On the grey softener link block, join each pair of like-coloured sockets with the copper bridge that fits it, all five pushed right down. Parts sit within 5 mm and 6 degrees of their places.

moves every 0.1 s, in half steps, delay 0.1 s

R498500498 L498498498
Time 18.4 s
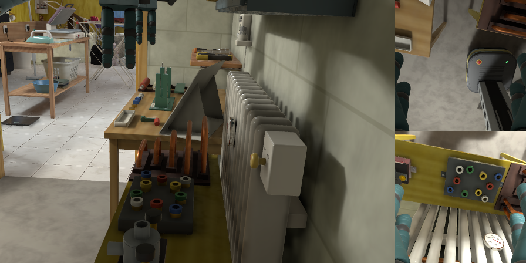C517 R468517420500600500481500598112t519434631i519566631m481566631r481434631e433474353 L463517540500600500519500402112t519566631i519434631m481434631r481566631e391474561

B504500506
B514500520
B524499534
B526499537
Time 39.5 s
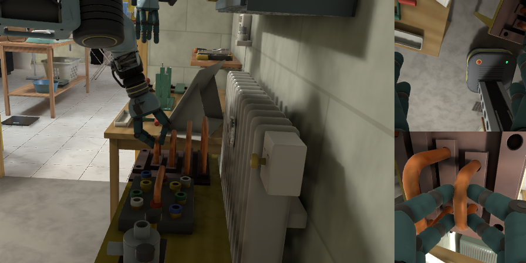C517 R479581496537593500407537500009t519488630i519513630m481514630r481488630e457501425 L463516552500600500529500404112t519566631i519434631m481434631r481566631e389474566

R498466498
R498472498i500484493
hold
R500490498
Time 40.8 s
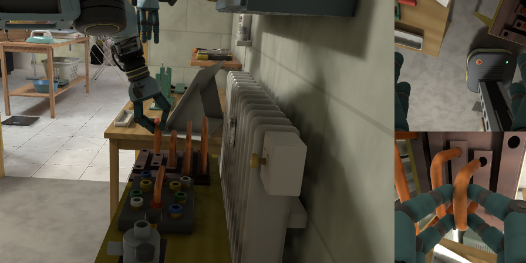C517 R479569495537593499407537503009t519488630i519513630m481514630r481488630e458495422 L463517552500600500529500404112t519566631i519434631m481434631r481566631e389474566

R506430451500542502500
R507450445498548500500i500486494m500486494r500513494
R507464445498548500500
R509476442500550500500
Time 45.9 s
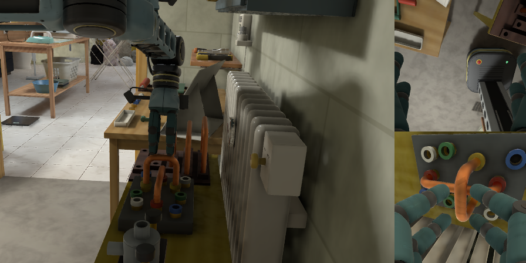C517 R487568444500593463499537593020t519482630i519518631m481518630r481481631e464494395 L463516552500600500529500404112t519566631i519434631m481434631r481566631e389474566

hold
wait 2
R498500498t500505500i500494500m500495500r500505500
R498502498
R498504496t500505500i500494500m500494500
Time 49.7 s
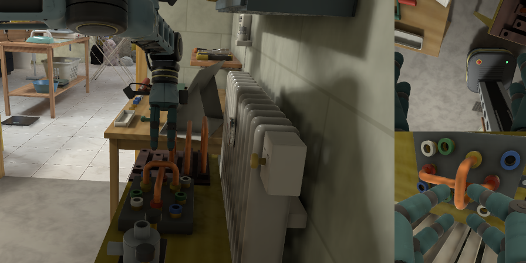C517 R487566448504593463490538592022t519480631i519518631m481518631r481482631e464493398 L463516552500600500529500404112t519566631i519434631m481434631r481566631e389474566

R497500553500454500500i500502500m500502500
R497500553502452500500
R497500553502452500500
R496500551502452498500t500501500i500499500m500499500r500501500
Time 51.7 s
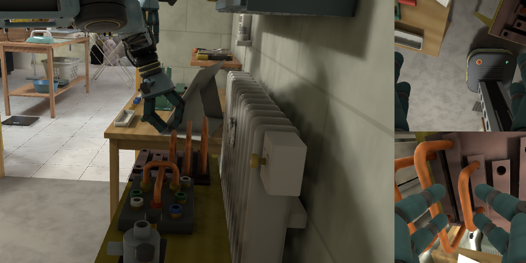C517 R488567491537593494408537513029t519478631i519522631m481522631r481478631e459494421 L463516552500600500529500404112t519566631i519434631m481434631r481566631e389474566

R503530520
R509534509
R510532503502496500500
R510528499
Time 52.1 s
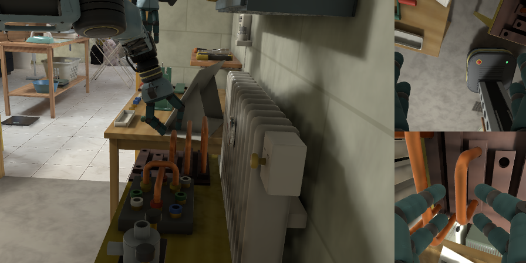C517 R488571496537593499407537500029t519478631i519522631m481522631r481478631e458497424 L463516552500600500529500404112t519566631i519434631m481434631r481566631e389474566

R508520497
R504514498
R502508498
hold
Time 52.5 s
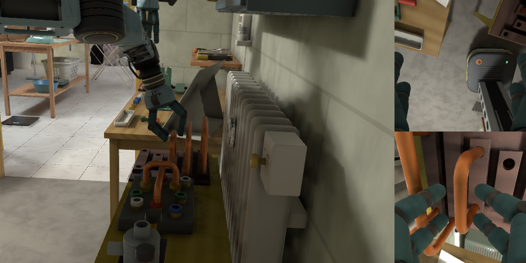C517 R490575496537593500407537499029t519478631i519522631m481522631r481478631e458499424 L463516552500600500529500404112t519566631i519434631m481434631r481566631e389474566

hold
hold
R499500496t500506500i500494500m500495500r500505500
R499502496t500510500
Rt500505500i500494500m500495500r500505500
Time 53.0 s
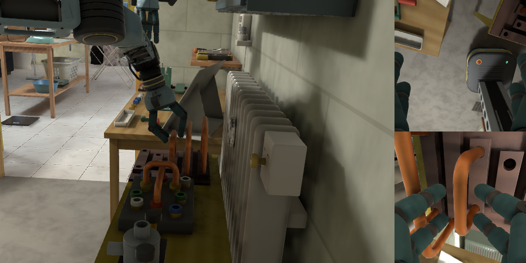C517 R490576496537593500407537499026t519479631i519521631m481521631r481479631e458500424 L463516552500600500529500404112t519566631i519434631m481434631r481566631e389474566

Rt500505500i500494500m500495500r500505500
Rm500495500r500505500
Rt500503499i500496498m500496499r500503499
Rt500507497i500489495m500490496r500510496
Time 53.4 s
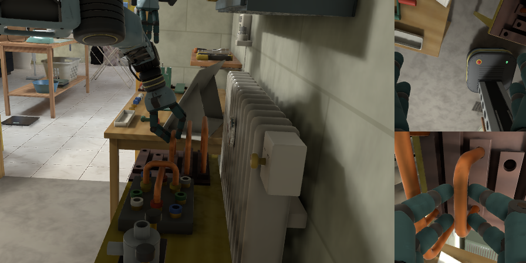C517 R490576496537593500407537499012t519486631i519515632m481515631r481485631e458500424 L463516552500600500529500404112t519566631i519434631m481434631r481566631e389474566

R500498498t500511495i500483492m500484493r500515493
R500492498t500509496i500485493m500487494r500513494
R498484498i500486494r500512495
R498474498i500485494
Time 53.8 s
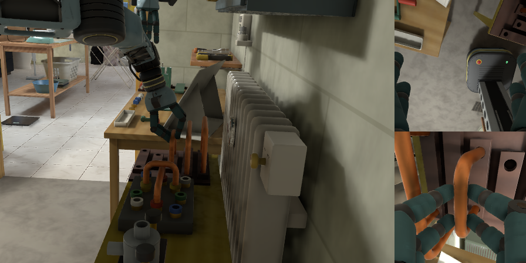C517 R490576496537593500407537499009t519488630i519513630m481513630r481488630e458500424 L463517552500600500529500404112t519566631i519434631m481434631r481566631e389474566

R498468498t500509496m500487494r500513494
R500466498
R498470498
Ri500484493m500486494
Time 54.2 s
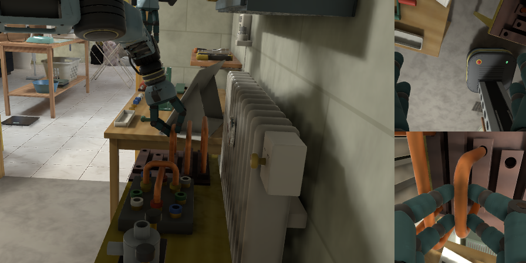C517 R490572496537593500407537499009t519488630i519513630m481513630r481488630e458498423 L463516552500600500529500404112t519566631i519434631m481434631r481566631e389474566

hold
hold
hold
R499478496
R499456494500502500500
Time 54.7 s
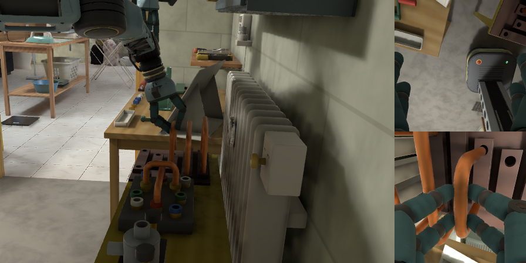C517 R490570496537593500407537499009t519488630i519513630m481513630r481488630e458496423 L463516552500600500529500404112t519566631i519434631m481434631r481566631e389474566

R498422486500508500500
R499400474500518500500
R496398456500530500500
R496408440500540500500
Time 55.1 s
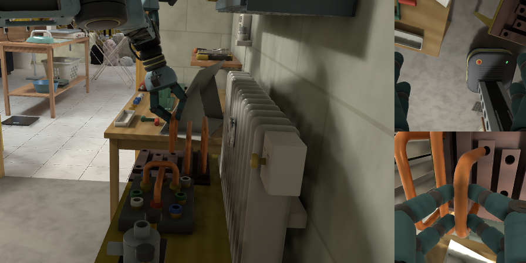C517 R490561495537593499407537503009t519488630i519513630m481513630r481488630e459492421 L463517553500600500529500404112t519566631i519434631m481434631r481566631e389474566

R495428430500546500500
R497446426500550500500
R497464426498552500500
R496476424498552502500
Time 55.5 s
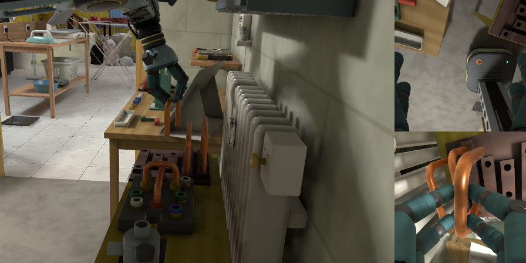C517 R489548485536593491410537523009t519488630i519513630m481513630r481488630e460484415 L463516552500600500529500404112t519566631i519434631m481434631r481566631e389474566

R496486424498552502500
R496492424500552502500
R496496424500552500500
R496496424500552500500
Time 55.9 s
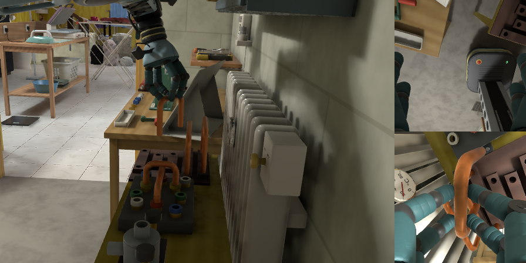C517 R489545473532593481420537547009t519488630i519513630m481513630r481488630e461482408 L463516553500600500529500404112t519566631i519434631m481434631r481566631e389474566

R496496422498552500500e503490461
R496496424500552502500
R496496424500552502500
R496498424500550500500
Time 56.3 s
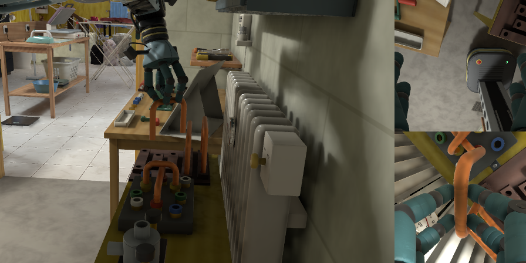C517 R488545461525593474436537568009t519488630i519513630m481513630r481488630e461481401 L463516552500600500529500404112t519566631i519434631m481434631r481566631e389474566

R496500424500550500500
R498502424498550500500
R496508424500552502500
R496514424500552502500
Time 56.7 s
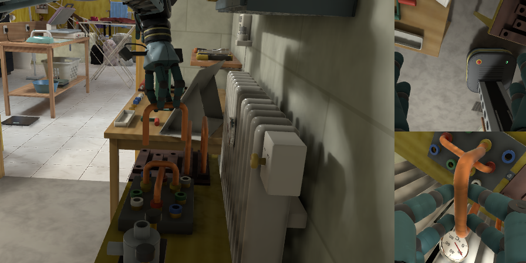C517 R488545449517593468457536583009t519488630i519513630m481513630r481488630e462481393 L463516552500600500529500404112t519566631i519434631m481434631r481566631e389474566

R496528424500552500500
R498544426500550500500
R498568434500544500500
R497586446500536500500
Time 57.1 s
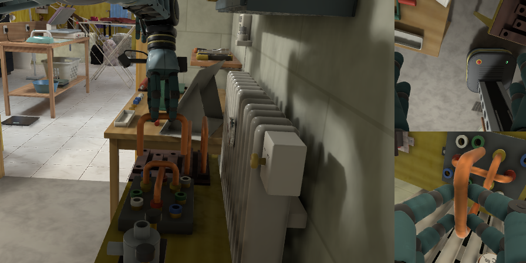C517 R487549438507593465482536592009t519488630i519513630m481513630r481488630e461483385 L463516552500600500529500404112t519566631i519434631m481434631r481566631e389474566

R497586462500524500500
R497572478500514500500
R497546490
hold
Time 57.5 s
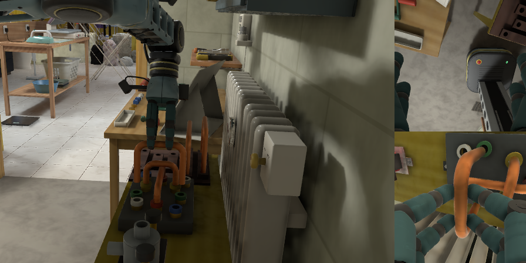C517 R487562430501593464497536593009t519488630i519513630m481513630r481488630e462489381 L463516552500600500529500404112t519566631i519434631m481434631r481566631e389474566

R498508498
hold
hold
hold
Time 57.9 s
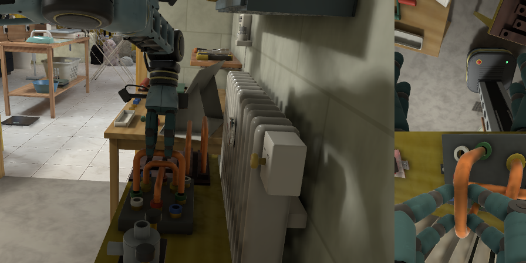C517 R487565430500593464498536593009t519488630i519513630m481513630r481488630e462490381 L463516552500600500529500404112t519566631i519434631m481434631r481566631e389474566

R498500500
Ri500483492m500485493
R498504500
R498506500
R498508498
R498506498
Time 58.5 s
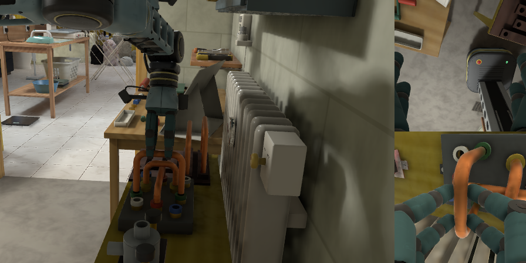C517 R487566430500593464498536593009t519488630i519513630m481513630r481488630e462491381 L463516552500600500529500404112t519566631i519434631m481434631r481566631e389474566

R498506498t500510496i500483492r500514494
R498506498
hold
hold
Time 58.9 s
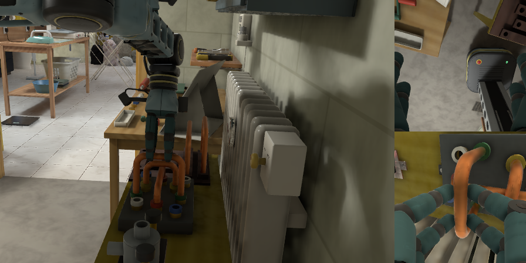C517 R487567430500593464498536593009t519488630i519513630m481513630r481488630e462491381 L463516552500600500529500404112t519566631i519434631m481434631r481566631e389474566

hold
R500502498t500505499i500491497m500492497r500507498
Rt500501500i500501500m500501500r500501500
R500500498t500498500i500502500m500502500r500498500
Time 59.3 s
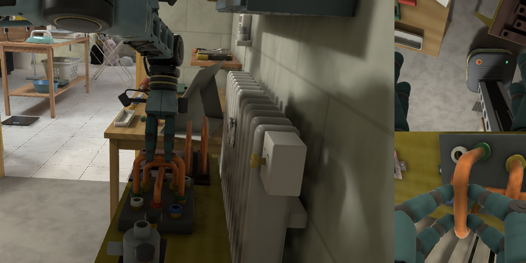C517 R487567430500593464498536593010t519488630i519513630m481513630r481487630e462492381 L463516552500600500529500404112t519566631i519434631m481434631r481566631e389474566

R498496500t500496500i500504500m500504500r500496500
R499486504
R499476506498502500500t500498500
R497470508t500498500i500502500m500502500r500498500
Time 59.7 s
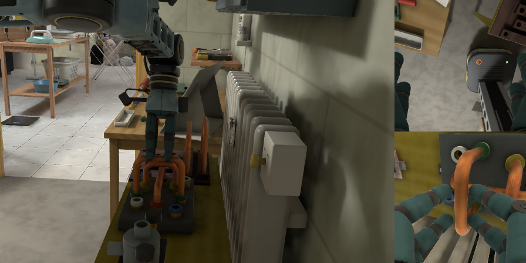C517 R487567431500593464498536593017t519484630i519517631m481517630r481484630e462491381 L463516552500600500529500404112t519566631i519434631m481434631r481566631e389474566

R497470510496502499500t500497500i500502500r500498500
R497478508m500502501
Rr500498501
hold
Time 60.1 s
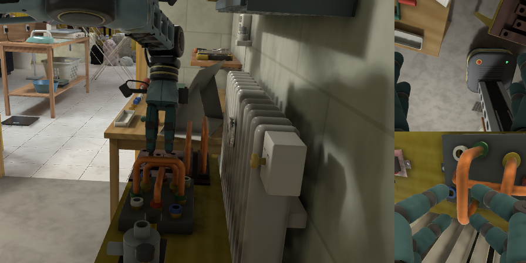C517 R487562432501593463499537593022t519481630i519519631m481518631r481482630e462490383 L463516552500600500529500404112t519566631i519434631m481434631r481566631e389474566

R500498498i500501500m500501500
hold
Rt500500501
hold
Rt500504500i500496500m500495500r500505500
R498502498t500505500
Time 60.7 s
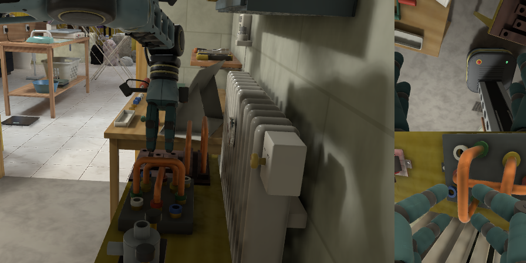C517 R487562432501593462499538593023t519481631i519520631m481520631r481480631e462489383 L463516552500600500529500404112t519566631i519434631m481434631r481566631e389474566

Rt500505500i500496500r500506500
R498504500t500505500i500496500m500495500r500506500
Rt500505500i500496500m500495500r500506500
R498502500t500505500i500496500m500495500r500506500
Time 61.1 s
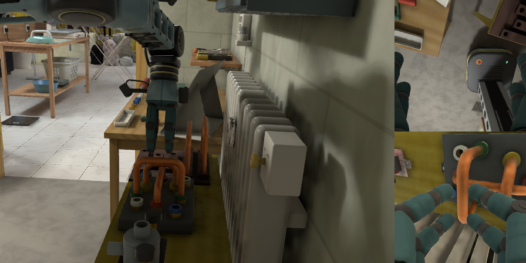C517 R487563432501593462499538593013t519486631i519515631m481515631r481486631e463490383 L463516552500600500529500404112t519566631i519434631m481434631r481566631e389474566

R498502500t500505500i500496500m500495500r500506500
R498502498t500505500i500496500m500495500r500506500
R498504498t500505500i500496500m500495500
R498510496i500496500m500495500
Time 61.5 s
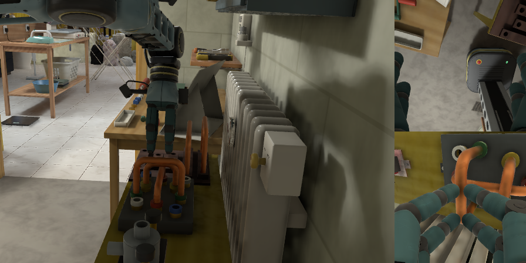C517 R487563432501593462499538593002t519493631i519511631m481509631r481493631e463490384 L463516552500600500529500404112t519566631i519434631m481434631r481566631e389474566

R499516496i500496501
R499520496i500495500
R499522496t500503498i500496498m500495497r500506497
R499522496m500495498
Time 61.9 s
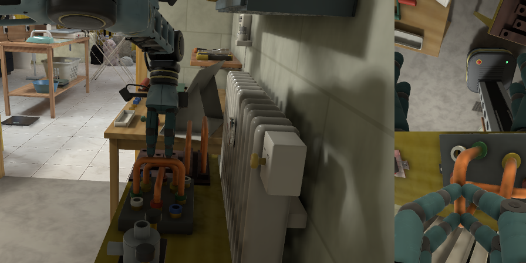C517 R487565432501593462499538593000t519495632i519508632m481507632r481493632e463491384 L463516552500600500529500404112t519566631i519434631m481434631r481566631e389474566

R498524496t500506497i500494496m500491496r500509496
R498524498t500507497i500492496m500490495r500511495
R498524498
Rm500490496
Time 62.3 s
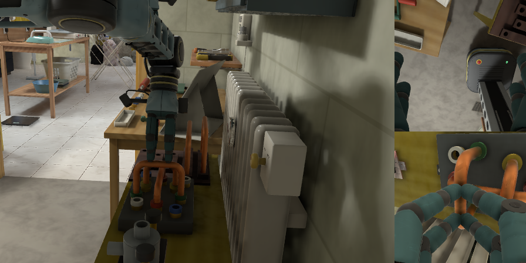C517 R487568432501593462499538593000t519495631i519507630m481506631r481494632e463492384 L463516552500600500529500404112t519566631i519434631m481434631r481566631e389474566

R500520498
R499508496
R499494496e497488494
R499480496
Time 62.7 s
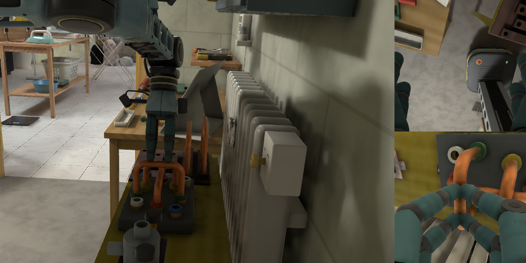C517 R487568432501592462499538592000t519494631i519507630m481506631r481494632e463492385 L463516552500600500529500404112t519566631i519434631m481434631r481566631e389474566

R499470496
R498470498
Rt500507497i500490496m500488494r500512494
Rt500508497i500489496m500487494r500513494
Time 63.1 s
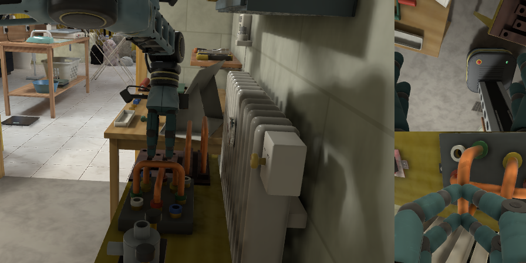C517 R487565432501593462499538593000t519496631i519508631m481506632r481494631e463490384 L463517552500600500529500404112t519566631i519434631m481434631r481566631e389475566

Rt500508496i500488494m500486493r500515493
Rt500509495i500486493m500485492r500516492
Rt500510495i500485492m500483491r500517491
R498498498
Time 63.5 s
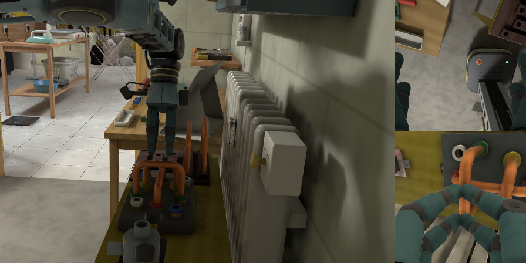C517 R487564432501593462499538593000t519496630i519507631m481506631r481495631e463489384 L463516552500600500529500404112t519566631i519434631m481434631r481566631e389475566

R499490506500496500500t500502498i500493496m500492495r500508495
R500482514500488500500t500490500i500506500m500507499r500493499
R502480532500478500500t500483501i500515501m500517500r500483500
R504486546500466500500t500483500i500516501m500517500r500483500
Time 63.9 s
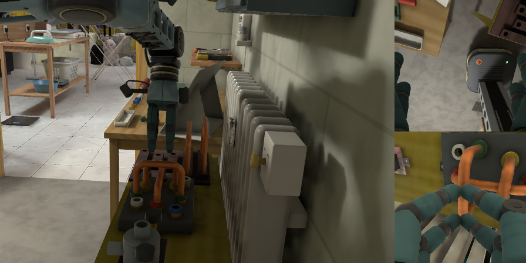C517 R487562433502593462496538593002t519491630i519509630m481508630r481492631e463489384 L463516552500600500529500404112t519566631i519434631m481434631r481566631e389475566

R505492558500460500500t500489500
R508496563500454500500i500505500
R508498565502452500500m500502500r500498500
R508500565502452500500
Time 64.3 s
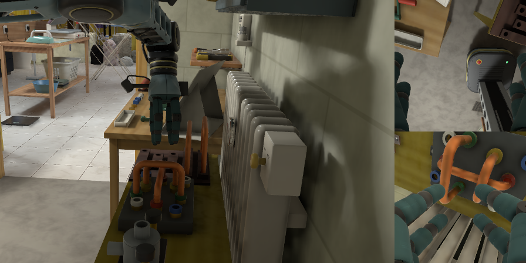C517 R489561442509593463476538589030t519477631i519523631m481523631r481477631e463488391 L463516552500600500529500404112t519566631i519434631m481434631r481566631e389475566

R508502565502452500500
R506502566500452500500t500501500i500499500m500499500r500501500
R508500565500452500500
R508500565502450500500
